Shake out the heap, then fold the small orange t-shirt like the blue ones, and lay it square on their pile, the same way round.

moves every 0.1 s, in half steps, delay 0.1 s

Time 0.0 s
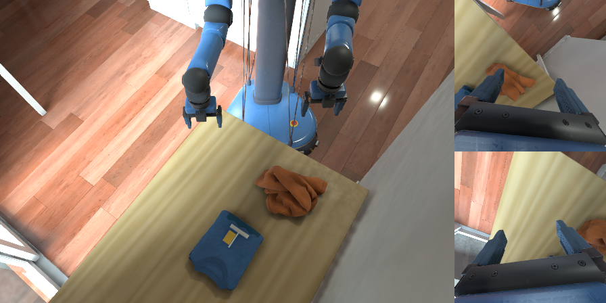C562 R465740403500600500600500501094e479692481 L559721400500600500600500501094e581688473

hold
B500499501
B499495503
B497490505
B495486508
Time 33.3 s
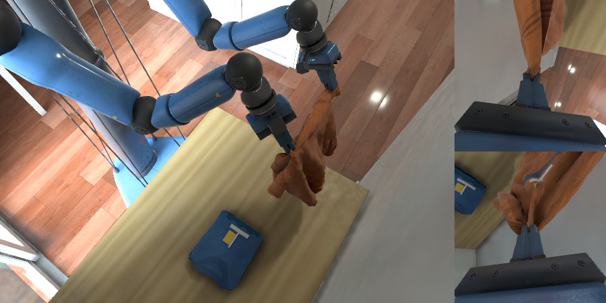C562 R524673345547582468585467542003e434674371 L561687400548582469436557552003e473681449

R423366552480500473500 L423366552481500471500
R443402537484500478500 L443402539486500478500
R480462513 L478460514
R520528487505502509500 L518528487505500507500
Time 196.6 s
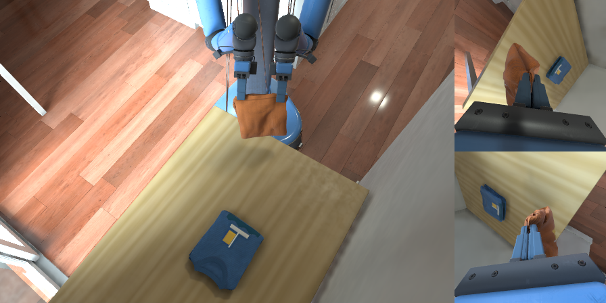C562 R497727420492582443509558581004e474737502 L530727416493581442491442419007e561739496

B502511490
hold
B503504496
B509509492
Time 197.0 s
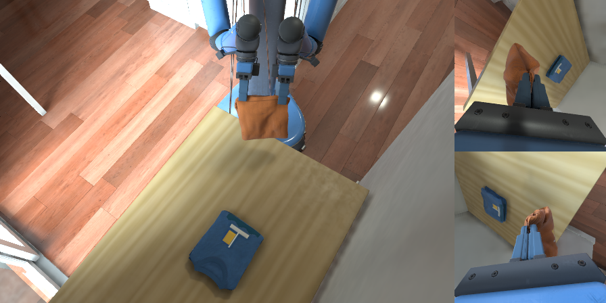C562 R498727419491582443511558581004e479737502 L531727415492581443489442419007e565739493

B515515486
L507504493502500500500 B519521481
B524526477
B528529473
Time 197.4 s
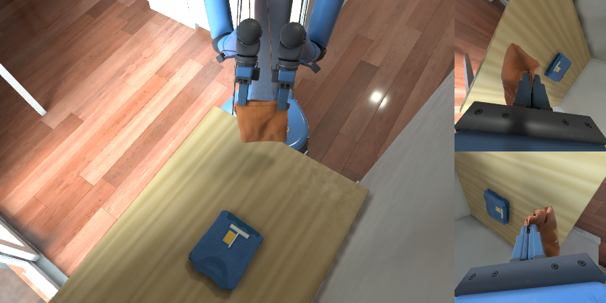C562 R499727411488582443516558580004e484737495 L531727405489582444484442420007e570738481

B531532470
B534535467
B537537465
B538538463
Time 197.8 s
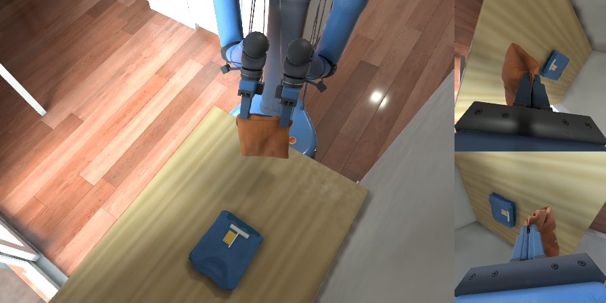C562 R499727399483582445523558578004e491737485 L531727390484582445477442422007e575738465

B539539462
B539539462
B539539462
B538538463
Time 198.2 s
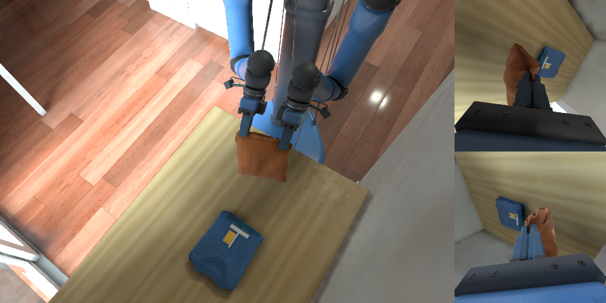C562 R498727383476582447532558575004e499737470 L528727370477582447468442425007e581738439

B536536465
B533534468
B530531471
B526527475
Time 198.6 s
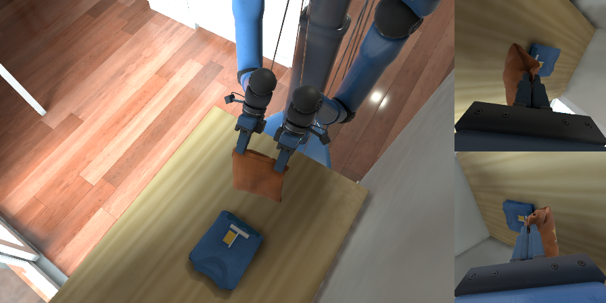C562 R495727368471582450540558571004e506737454 L524727352472582450460443429007e584738415

B522522478
B516517483
B512513488
B507508493
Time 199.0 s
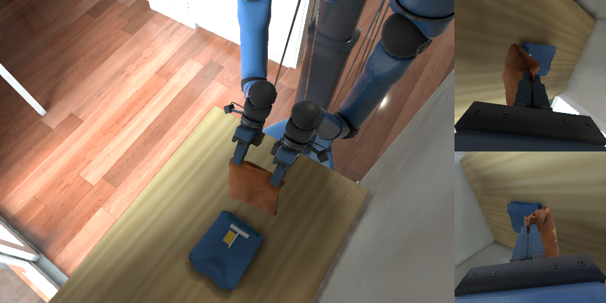C562 R492727360468582452544558569004e509737444 L520727342469582452456443431007e584738400

hold
hold
hold
hold
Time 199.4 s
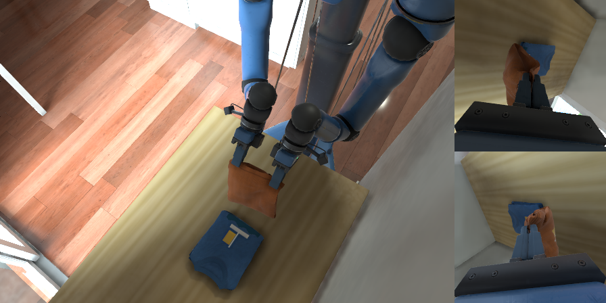C562 R492727359468582452545558568004e510737442 L520727341468582452455442432007e584738397

hold
hold
hold
hold
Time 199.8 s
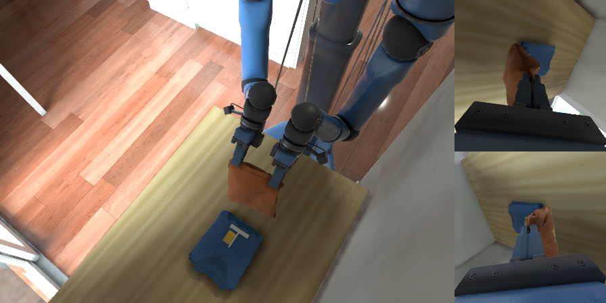C562 R492727359468582452545558568004e510737442 L520727341468582452455443432007e584738397

hold
hold
hold
hold
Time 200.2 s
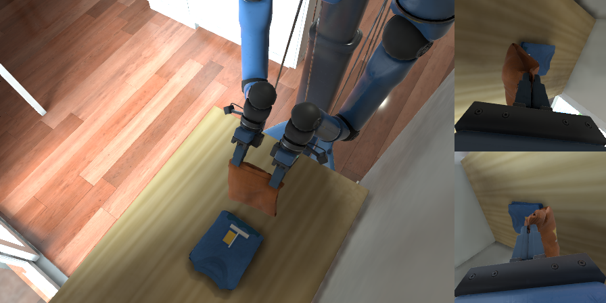C562 R492727359468582452545558568004e510737442 L520727341468582452455442432007e584738397

hold
hold
hold
hold
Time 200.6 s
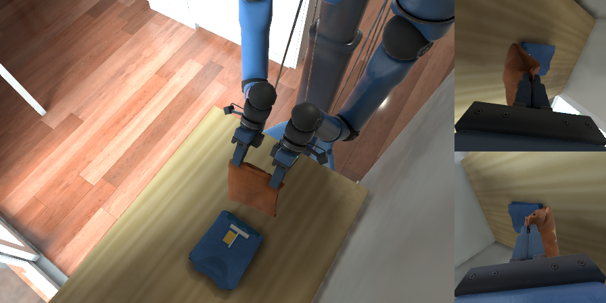C562 R492727359468582452545558568004e510737442 L520727341468582452455442432007e584738397

hold
hold
hold
hold
hold
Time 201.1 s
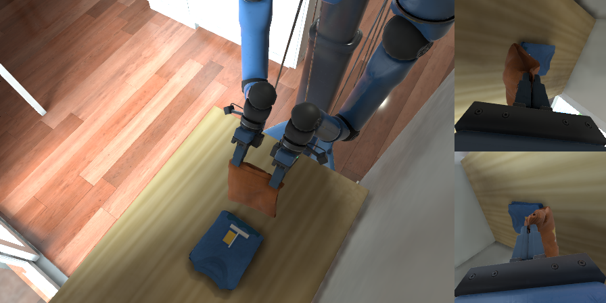C562 R492727359468582452545558568004e510737442 L520727341468582452455442432007e584738397

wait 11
R503508491502500502500 L503512491503502504500
R507516483507502505500 L505524483507502505500
R510520476507502507500 L506534477509502507500
R508524474509502509500 L506538475509502509500
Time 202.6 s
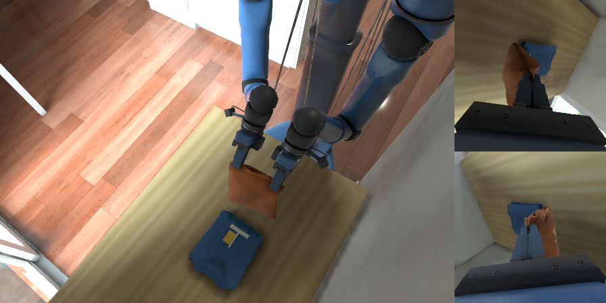C562 R493729357466582454544557569004e510737441 L520730339466582454456443430007e586739397

R504528475509502507500 L504540475507502507500
R501526478507502503500 L498536476507502505500
R490520475506502499500 L490526475506502501500
R481514471505500495500 L481516471506502497500
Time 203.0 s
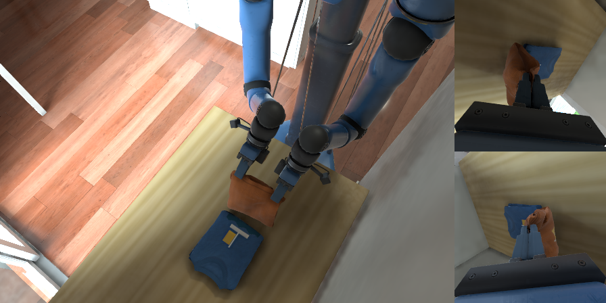C562 R494735351461583461542554573004e511735436 L521739333461583461458446427007e590739397

R474510466507500493500 L474510464507502493500
R471506460509502495500 L471504458509502493500
R471502456509502495500 L471502458509500495500
R471500456507500493500 L473500460507500495500
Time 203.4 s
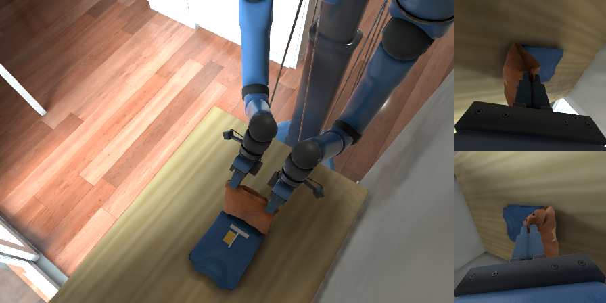C562 R488738343464587467545547576004e509731426 L515741324465587466455453424007e581737388

R471500458507498493500 L473500460507500493500
R471500458509498495500 L471500458509500493500
R469502454509498493500 L471502456509498493500
R466506453509498493500 L471506456509498493500
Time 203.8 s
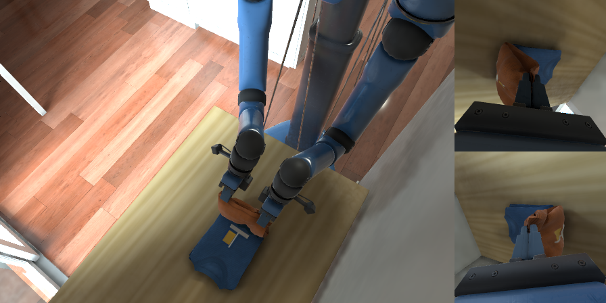C562 R482738333469591472546540579004e504725415 L509742314469591472453460421007e572731378

R469510454509498493500 L471508458509498493500
R471512456507498493500 L474510462509498495500
R473516460505498493500 L476514463507496495500
R474522464505498493500 L476520465505496493500
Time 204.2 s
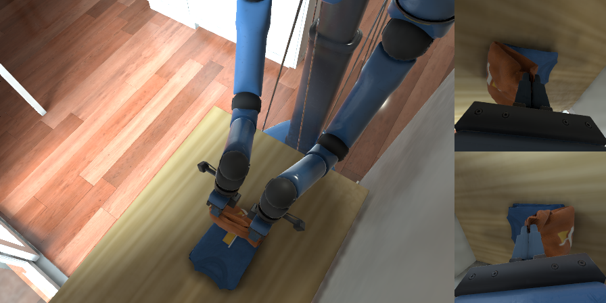C562 R475740323474594478547532582004e501719408 L503744306474594478453468418007e566726371

R476526465505496495500 L477524469503498493500
R477526467503496495500 L479524471503498495500
R482522473501498496500 L484520474504498497500
R487516480501500496500 L489514479502498498500
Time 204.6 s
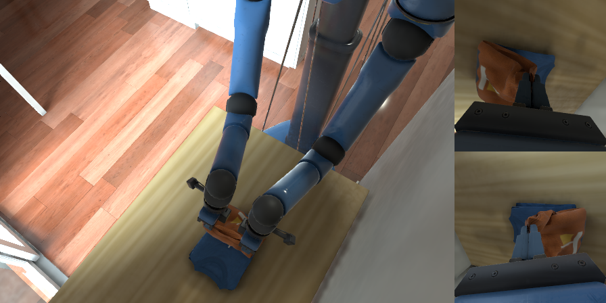C562 R470746315479596481546527584004e497713402 L498749299479596481453473416007e561721365

R492508489 L495506491
L498500498500500500500
hold
hold
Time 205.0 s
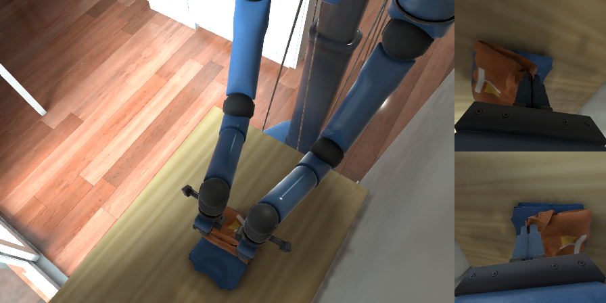C562 R468749312481596482547526585004e495710399 L497751296480596481454474415007e560719363

hold
hold
L500500502
R500498502 L498498502
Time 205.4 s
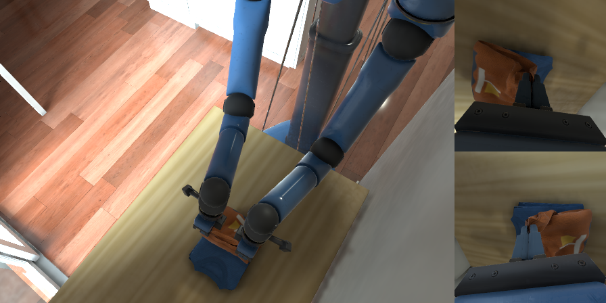C562 R468748312481596481547526585004e495710399 L497751296480596481454474415007e560719363

L498498502
hold
hold
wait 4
R500498500e499506496 Le497506496
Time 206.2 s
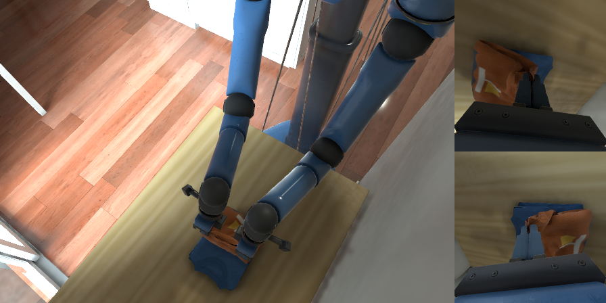C562 R468748312481596481547526585004e495710399 L496751296480596481454474415007e560719363

Re499512494 L500498500e495512495
Re499518494 L500496500e495518493
Re499520492 Le493520493
Re499524492 Le493524491
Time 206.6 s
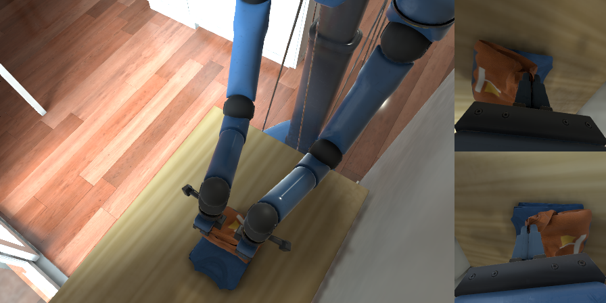C562 R468748312481596481547526585004e495713399 L496751296480596481454474415007e559722362

Re498526490 Le490526489
Re498526490 L500498500502500500500e490526489
Re498526488 Le490526489
Re498524488 Le490526489
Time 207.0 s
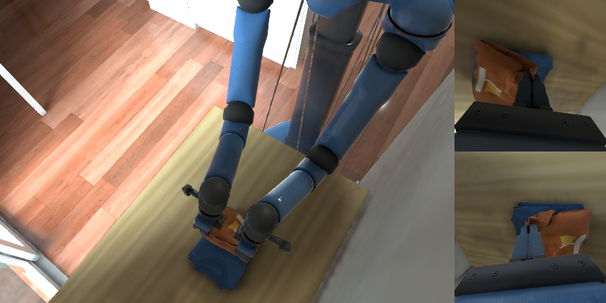C562 R468748312481596481547526585004e495719397 L496751296480596482454474415007e557727360

Re498522490 L500500502e491524491
Re498518490 Le493520493
Re499516492 Le493516493
R500500502502500500500e499512494 L500500500e495512495
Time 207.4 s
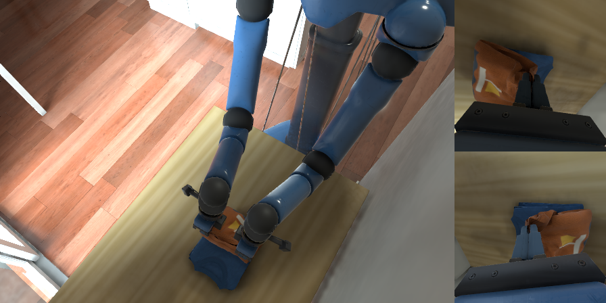C562 R468748312481596481547526585004e494724395 L496751296480596482454475415007e555733358

Re499508496 Le497508496
R500500500
hold
hold
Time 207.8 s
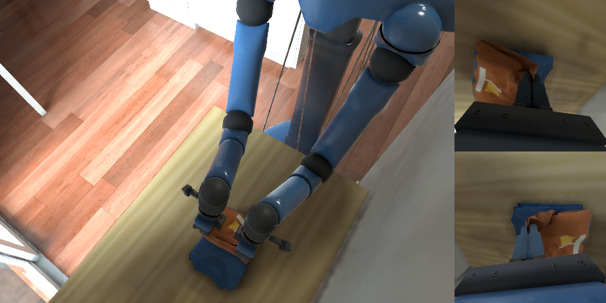C562 R468748312481596482547525585004e494726394 L496751296480596482454475415007e555735358

hold
R495508495502498500500 L497506494502498498500
R492514487504496499500 L494514489504498497500
R489518481504496497500 L492518485506498497500
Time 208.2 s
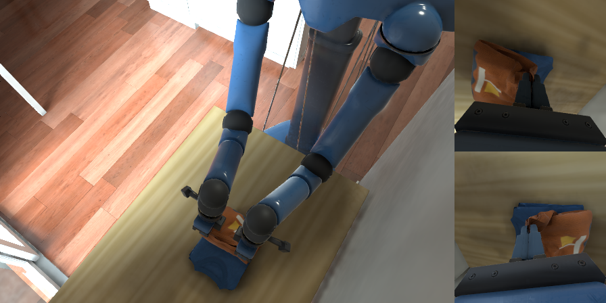C562 R467750311481597483545524586004e493724393 L496752295481597483454476414007e554734357

R487522480505496495500 L489522483505496495500
R484522478506496497500 L489522483505496495500
R487522482504496497500 L490520485506496497500
R489522483503498495500 L490520487504498497500
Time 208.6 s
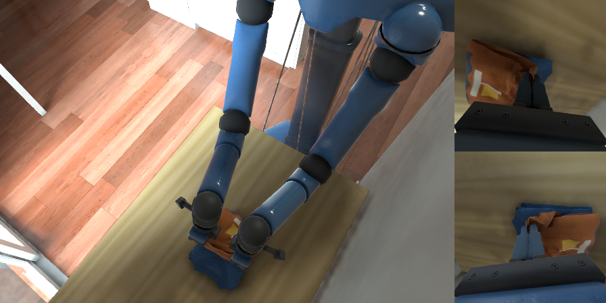C562 R464754307484598486543519588004e492720390 L494757291485598486456481412007e552731355

R490522485503500495500 L492520487503500495500
R490524487503500495500 L492522487503498495500
R490524487503498495500 L492520487503498495500
R492518487501498496500 L493516491503500495500
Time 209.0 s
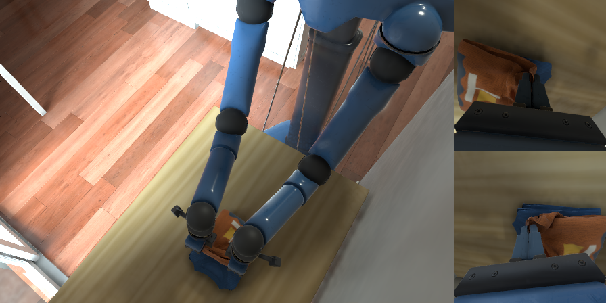C562 R462760303487599489543515589004e489713387 L492762288488599489457485411007e551727352

R495514491 L495512495
R497508496 L498506498
R500502500502500500500
hold
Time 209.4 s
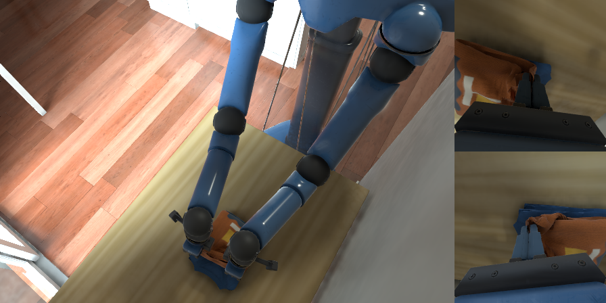C562 R461763302489599490543514589004e488709385 L491764287489599490456486411007e549724351

hold
hold
L500500500
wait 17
R498498498496502499510 L499498496497502496504
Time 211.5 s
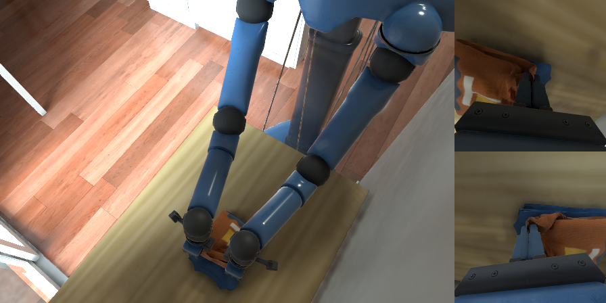C562 R461762302489599490543514589004e488708385 L491764287489599490456486411007e549724351

R495498493493504495521 L497498494495504495518
R495498491493506495500 L495498493493504497500
R494496489493506497534 L495496491491502497528
R494496489494502499500 L494496489492502499500
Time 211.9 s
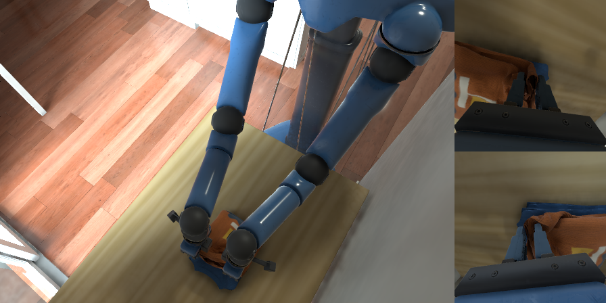C562 R460762300492599485547517587034e486708385 L490764285492599485454483413037e548723351

R494494487492500503517 L494494487494502501513
R494494489492500503500 L494494487494500503500
R494496489494500503505 L492496489495500505506
R494496489494500503500 L495498491494500503500
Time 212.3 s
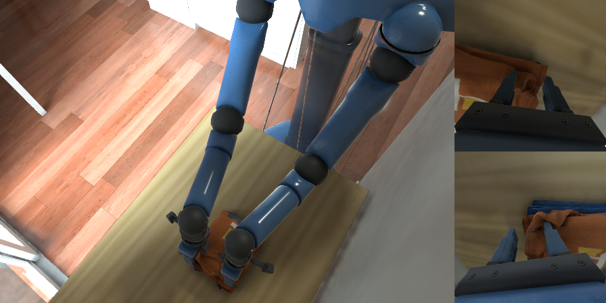C562 R459761297490598481547522586056e486708385 L488763283491598481453479414056e547722351

R497496492496500503500 L497496492496500503500
hold
hold
L500500500
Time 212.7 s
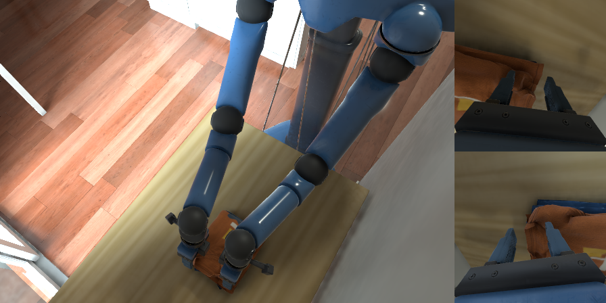C562 R458761296489597479546524585056e486708385 L488762281489597479454476415056e548722351

hold
hold
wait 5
R501504504498502500500 L492500501498502500500
R499508506496506503500 L482502501496504501500
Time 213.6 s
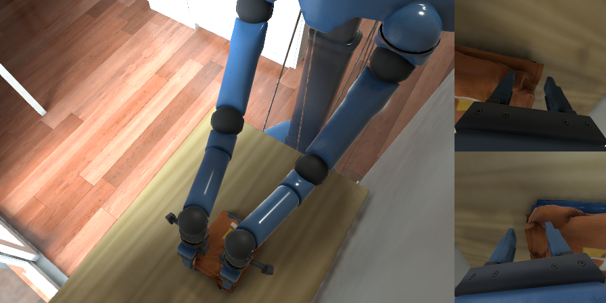C562 R458761296489597479546524585056e486708385 L488763281489597479454476415056e548722351

R499510508494506503500 L480504501496506503500
R501514508496506503500 L482506501498508502500
R499522508496506503500 L486516500498506500500
R499526504496506503500 L490526500500506500500
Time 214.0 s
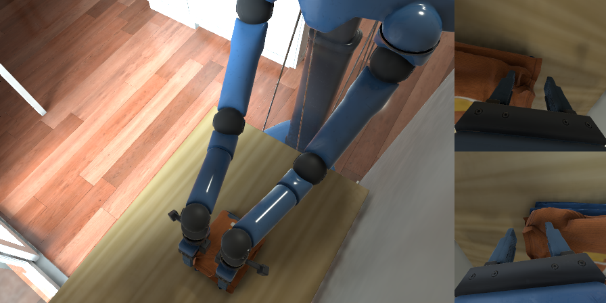C562 R458764298486596476550528582056e488716389 L483764281487597478450474418056e546721351

R499528504498506502500 L496530499
R500522502 L497526496500504500500
R500514502500502500500 L498518500
L500506500
